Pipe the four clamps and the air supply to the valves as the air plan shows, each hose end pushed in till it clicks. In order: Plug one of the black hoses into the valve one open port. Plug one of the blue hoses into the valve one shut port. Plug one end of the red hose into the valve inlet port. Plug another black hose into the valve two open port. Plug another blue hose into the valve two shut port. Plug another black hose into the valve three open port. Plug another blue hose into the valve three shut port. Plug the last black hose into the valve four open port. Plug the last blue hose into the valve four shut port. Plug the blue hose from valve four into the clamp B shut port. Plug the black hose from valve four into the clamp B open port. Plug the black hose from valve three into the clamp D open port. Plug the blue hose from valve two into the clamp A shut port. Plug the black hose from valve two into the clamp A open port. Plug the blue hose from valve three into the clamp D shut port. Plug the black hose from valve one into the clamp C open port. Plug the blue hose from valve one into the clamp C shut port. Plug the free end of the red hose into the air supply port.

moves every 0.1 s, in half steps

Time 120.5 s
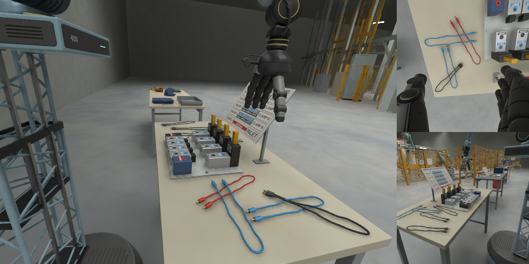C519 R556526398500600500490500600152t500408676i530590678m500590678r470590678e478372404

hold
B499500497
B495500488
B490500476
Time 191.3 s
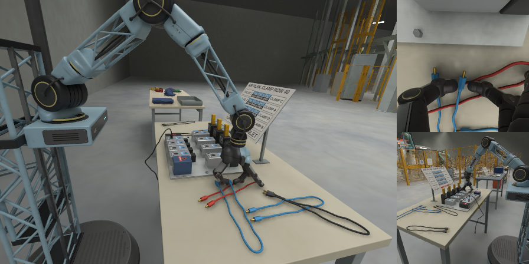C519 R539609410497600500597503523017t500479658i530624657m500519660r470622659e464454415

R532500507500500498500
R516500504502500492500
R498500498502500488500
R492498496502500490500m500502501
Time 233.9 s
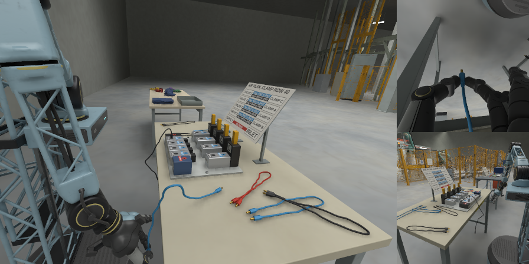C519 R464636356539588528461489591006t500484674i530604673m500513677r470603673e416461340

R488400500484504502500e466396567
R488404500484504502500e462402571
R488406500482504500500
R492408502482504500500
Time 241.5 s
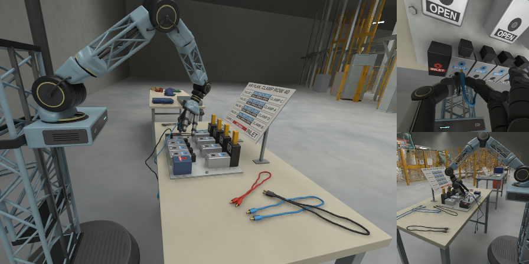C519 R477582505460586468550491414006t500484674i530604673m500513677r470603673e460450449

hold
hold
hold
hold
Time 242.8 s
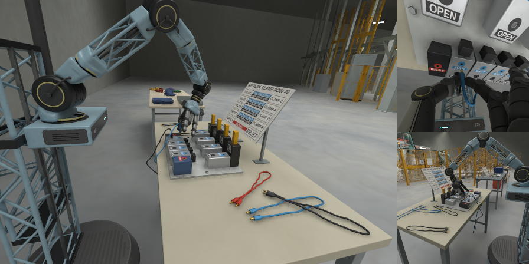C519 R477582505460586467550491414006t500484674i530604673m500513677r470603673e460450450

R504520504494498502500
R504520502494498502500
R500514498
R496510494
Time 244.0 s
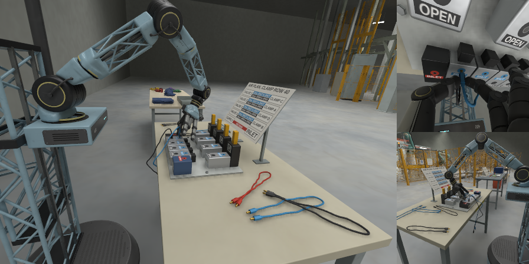C519 R477588504459584464551488415006t500484674i530604673m500513677r470603673e463455453

hold
R500506500
hold
hold
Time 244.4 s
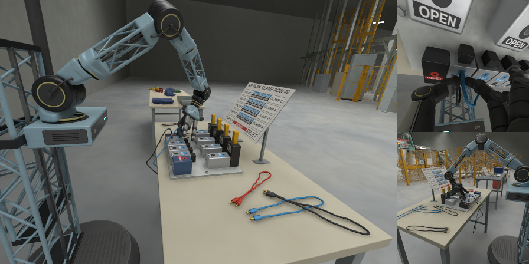C519 R477589504459584464551488415006t500484674i530604673m500513677r470603673e464456453

R500510498
R498516496
R498518496
R498520498
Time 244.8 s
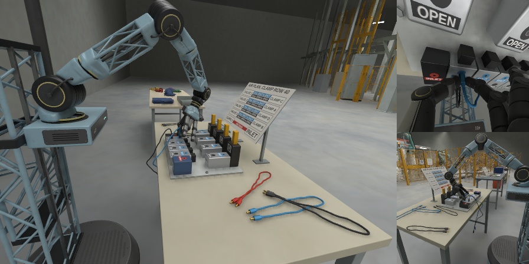C519 R477590504459584464551489415006t500484674i530604673m500513677r470603673e464456453

R500520498
R500518498
hold
hold
R500508496
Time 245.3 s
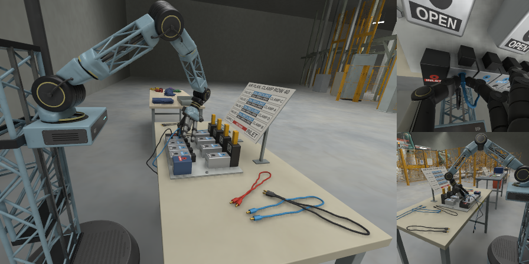C519 R477591504459584464551488415005t500485674i530604673m500513677r470603673e464457453

R500502496
R500498496
R500496498
R500496498
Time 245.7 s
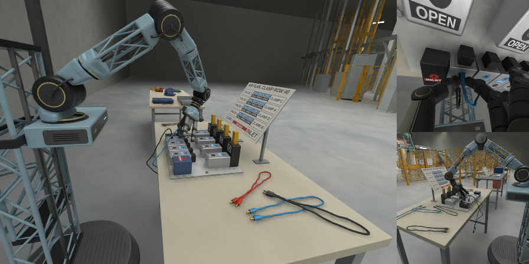C519 R477591504459584464551488415006t500484674i530604673m500513677r470603673e464456453

hold
hold
R500500500
hold
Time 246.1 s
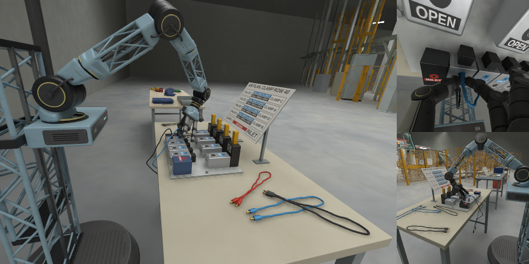C519 R477591504459584464551489415006t500484674i530604673m500513677r470603673e464456453

hold
hold
R500498498t500518492m500470485r500503498
R500496498502502500500t500503499m500494498r500501500
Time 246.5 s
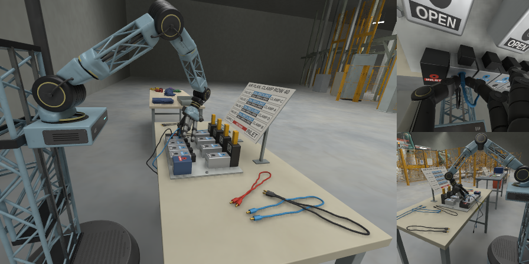C519 R477591504459584464551488415006t500484674i530604673m500513678r470603673e464456453

Rt500499500m500500499
R500496498m500500499
R502488500500500502500t500500499m500500499r500500501
R506478502t500500499m500500499r500498501
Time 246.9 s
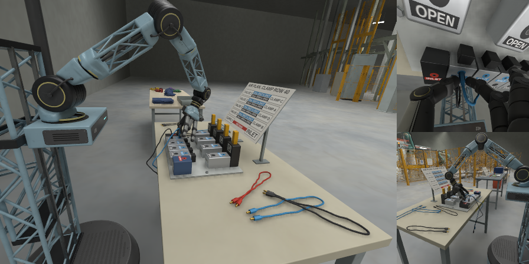C519 R477589504458584465550489414011t500481675i530604673m500515678r470604673e463455452

R512460508t500496500i500503498m500504500r500502499
R514446514498500498500t500493501i500511493m500508501r500512492
R519430528498498498500i500515489r500512492e482480506
R521418542498498498500t500496501i500514489m500505500r500515489e484484512
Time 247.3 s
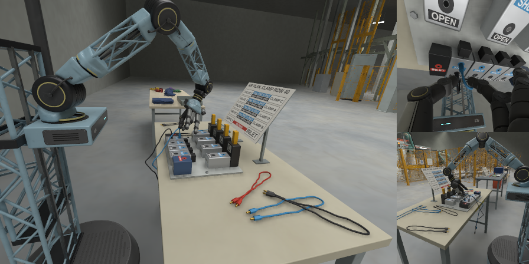C519 R480578507459584465550489414021t500477675i530613667m500521678r470610669e460451453

R519408554i500510492r500508494e483486524
R514404566498498500500i500507494m500501500r500509493e481488534
R506406570r500507494e481492538
R498416570i500502498e485494536
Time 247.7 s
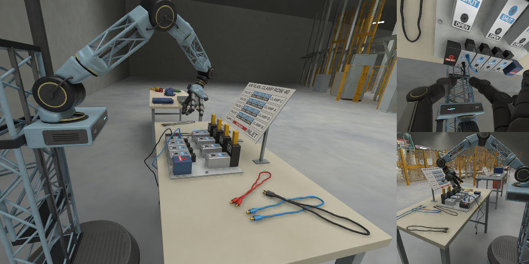C519 R483560519460584464551487415025t500475675i530623659m500523678r470620661e455447458

R495436554r500504497e491498526
R497458534500502502500
R498482516
hold
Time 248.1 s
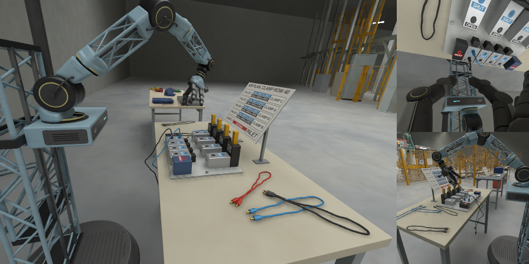C519 R483548529460584464551488415025t500475675i530624657m500523678r470624657e454447462

R500500500500500502500
hold
hold
hold
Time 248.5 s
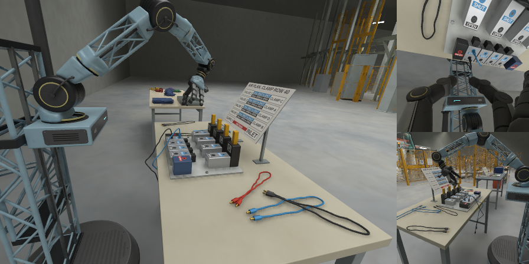C519 R483548529459584464551488415025t500475675i530624657m500523678r470624657e454447463

hold
hold
hold
hold
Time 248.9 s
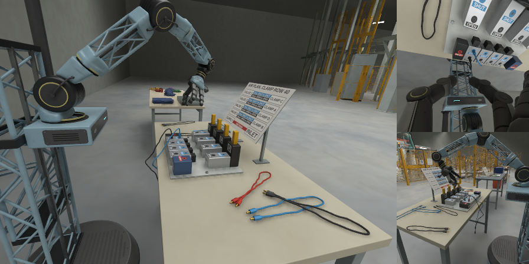C519 R483548529459584464551488415025t500475675i530624657m500523678r470624657e454447463

hold
hold
hold
hold
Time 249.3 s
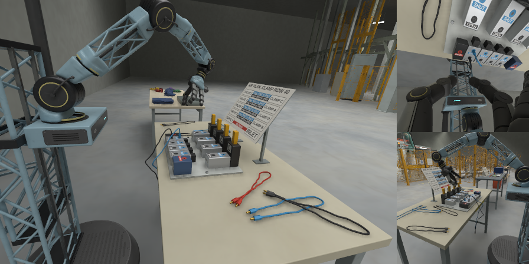C519 R483548529459584464551488415025t500475675i530624657m500523678r470624657e454447463

hold
hold
hold
Rt500495502m500505501
Rt500479506m500522505
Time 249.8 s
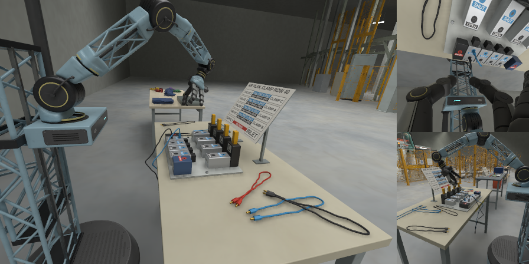C519 R483548529459584464551488415031t500472676i530624657m500526679r470624657e454447463

Rt500459507m500545505
Rt500446501m500551500
Rt500452495m500545495
Rt500469493
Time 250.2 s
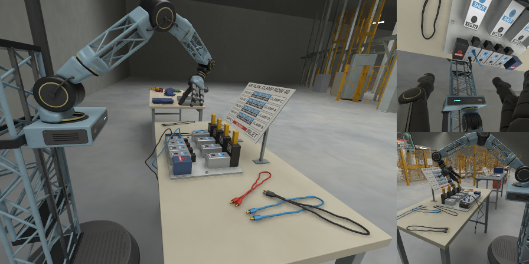C519 R483548529459584464551488415143t500418680i530624657m500584680r470624657e454447463

Rt500483494
hold
Rt500497499m500500499
R504500490504496502500t500502500m500496500
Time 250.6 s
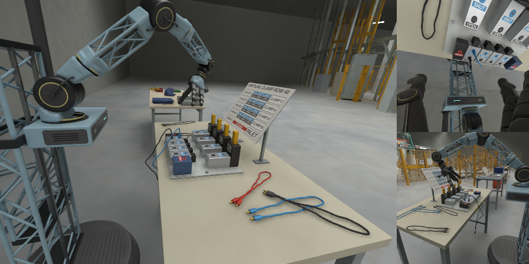C519 R483548529459584464551488415152t500408676i530624657m500589678r470624657e454447463

R509498476510490504500t500506500m500493500
R519496452518478508500t500509500m500491500
R528494427526466511500t500510499m500491499
R536490411532458513500t500510499m500490499e504482404
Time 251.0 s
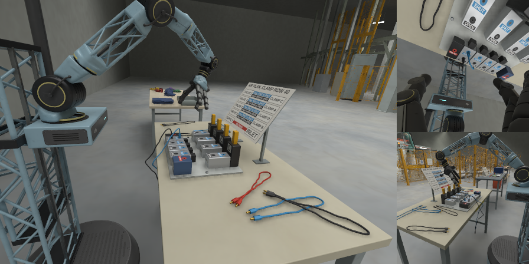C519 R487547519460586468564502423138t500418676i530624657m500579679r470624657e454444453

R538490405534456513500t500508499m500490499e504486396
R538492403534454511500t500507500m500490500e498488398
R538492405534452509500t500506500m500490500e494488400
R538490403534452507500t500507500m500489500e490492400
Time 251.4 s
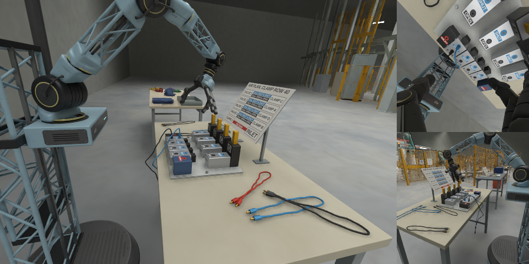C519 R495546499462590477585524454116t500427676i530624657m500566678r470624657e454442430

R540492401534450507500t500508500m500489500e488496400
R538492401534448505500t500508500m500489500e486502400
R540492401532448503500t500508500m500489500e486506400
R540492397532446501500t500509500m500489498e482510398
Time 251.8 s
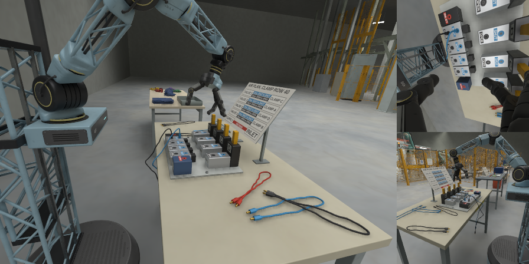C519 R504544475466593488594534503092t500436676i530624657m500551678r470624657e451442408

R543492393532442497500t500509500m500489492e480514396
R543492391532440495500t500509500m500489488e478520397
R543492389530438495500t500509500m500490485e478528397
R543494389530436493500t500509499m500490490e478534401
